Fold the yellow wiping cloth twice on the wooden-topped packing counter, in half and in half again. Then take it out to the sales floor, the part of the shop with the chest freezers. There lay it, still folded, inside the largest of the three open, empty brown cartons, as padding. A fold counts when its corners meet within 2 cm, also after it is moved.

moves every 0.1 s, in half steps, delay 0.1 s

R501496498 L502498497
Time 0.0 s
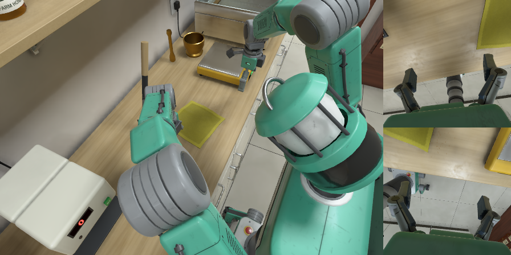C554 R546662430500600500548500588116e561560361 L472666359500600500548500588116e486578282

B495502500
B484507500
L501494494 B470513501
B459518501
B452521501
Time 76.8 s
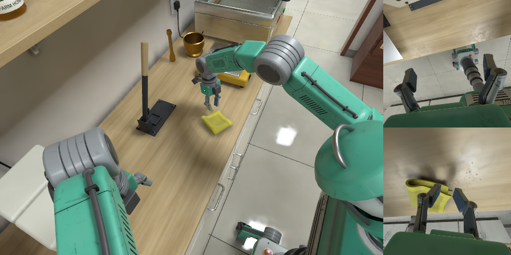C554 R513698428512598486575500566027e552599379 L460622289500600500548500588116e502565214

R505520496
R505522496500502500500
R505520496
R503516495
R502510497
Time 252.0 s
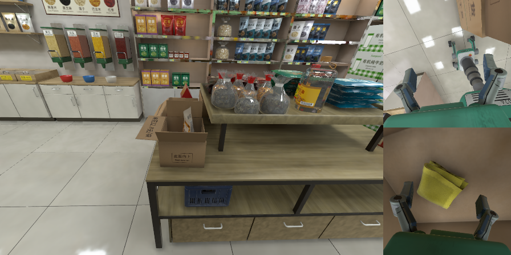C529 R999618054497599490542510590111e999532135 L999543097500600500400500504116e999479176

R492502493503542501500
R494500497502530499500
R497498499500516500500
R498498501
hold
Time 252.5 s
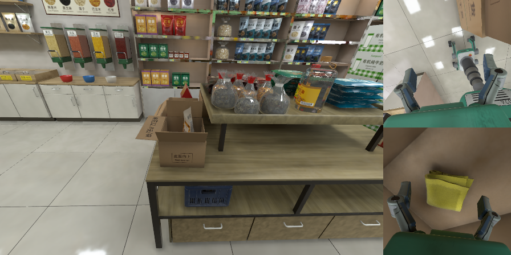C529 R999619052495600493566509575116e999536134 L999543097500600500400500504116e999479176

R499496503500500500500
hold
R500498504
R499508503
R498520501
R497532499
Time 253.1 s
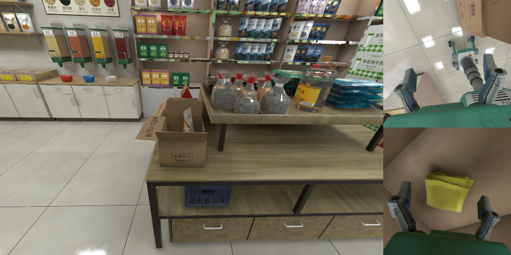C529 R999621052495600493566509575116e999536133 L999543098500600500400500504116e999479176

R497536499
R497532499
R499526503500500500495
R499516503
R498510501500500500488
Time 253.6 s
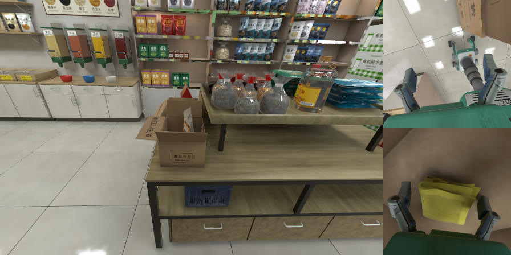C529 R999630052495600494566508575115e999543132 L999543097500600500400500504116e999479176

R499504503
R501500506500500500495
R504498507
R502500508499502503492
R504498507
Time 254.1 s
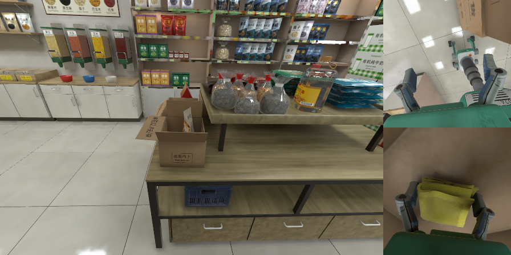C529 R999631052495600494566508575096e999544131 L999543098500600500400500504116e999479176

R501500506498500501495
R502500508
R502500508500500500497
R503498505
R503498505
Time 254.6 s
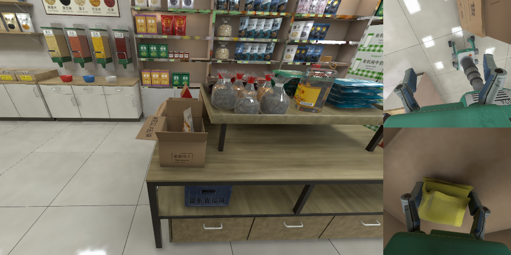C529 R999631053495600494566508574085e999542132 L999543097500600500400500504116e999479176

hold
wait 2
R498498501498500501504
R497498499498500501511
R496498498
R495500496500500500521
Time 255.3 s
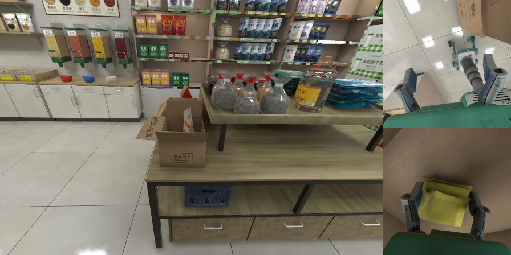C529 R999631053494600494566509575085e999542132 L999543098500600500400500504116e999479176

R495500496
R496498498498500501514
R497490499
R498484501
R500478504
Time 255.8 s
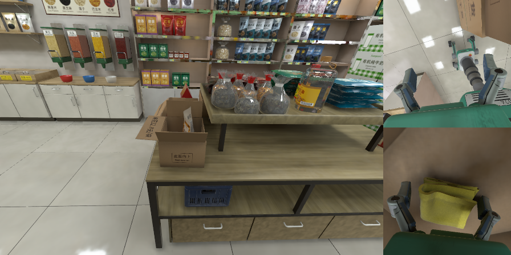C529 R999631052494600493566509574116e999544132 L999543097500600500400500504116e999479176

R501472506
R501462506
R502454503
R502458503
R502468503
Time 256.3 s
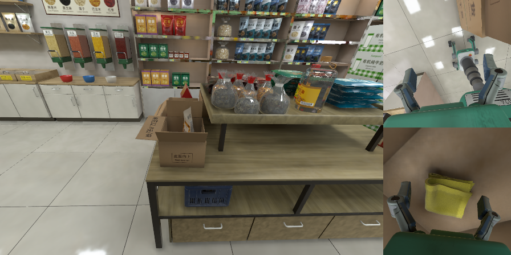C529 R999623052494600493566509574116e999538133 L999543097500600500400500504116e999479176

R500482504
hold
hold
R504496500502500499481
R509494499503500498460
